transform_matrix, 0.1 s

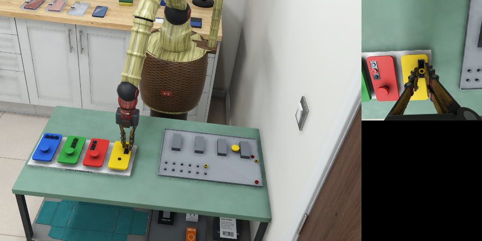R 616 -100 67, 0 0 -100, -8 100 0, 15. Base. Camera 1852 208 1220, -78 -6 -62, -14 99 9
matrix: -0.997 -0.083 0.001 0.616 -0.083 0.997 0.001 -0.100 -0.001 0.001 -1.000 0.067; gripper: 0.015
base: 0.000 0.000 0.000

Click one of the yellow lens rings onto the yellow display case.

matrix: -0.997 -0.083 0.003 0.616 -0.083 0.997 0.000 -0.101 -0.003 0.000 -1.000 0.057; gripper: 0.000
